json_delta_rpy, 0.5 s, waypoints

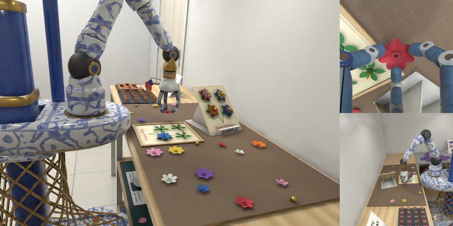R 409 99 71, 0 0 -100, 90 44 0, 38, tips 0 -26 146, 24 14 146, -23 13 146. Base. Camera 108 -894 402, 29 90 -32, 96 -28 7

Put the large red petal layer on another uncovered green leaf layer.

{"arm": {"position": {"x": 33.7, "y": -93.7, "z": 31.6}, "rotation": {"roll": 0.2, "pitch": 0.2, "yaw": -2.6}, "grip": 0.16, "thumb": {"thumb_x": 0.0, "thumb_y": 2.5, "thumb_z": -0.9}, "index": {"index_x": -3.8, "index_y": -1.9, "index_z": -1.4}, "middle": {"middle_x": 3.5, "middle_y": -1.9, "middle_z": -1.2}}, "base": {"forward": 0.2, "left": 0.1, "turn_left": 0.0}}
